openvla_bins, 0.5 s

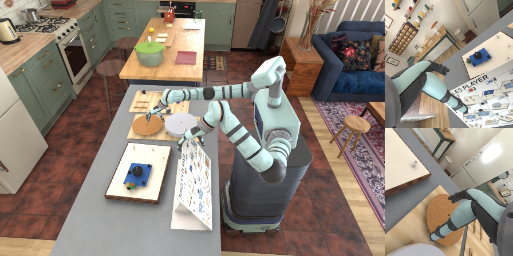R -230 -49 1474, 0 73 68, -100 -2 3, 81, tips 13 -10 103, 20 88 105, 6 90 105. L -3 75 958, 0 73 68, 98 -15 16, 81, tips 13 10 103, 20 -89 104, 5 -89 105. Base. Camera 1089, 1 -74 -68

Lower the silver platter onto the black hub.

130 126 129 128 128 128 255 128 128 128 128 128 128 128 128 128 130 125 129 127 128 128 255 128 128 128 128 128 128 128 128 128 93 110 79
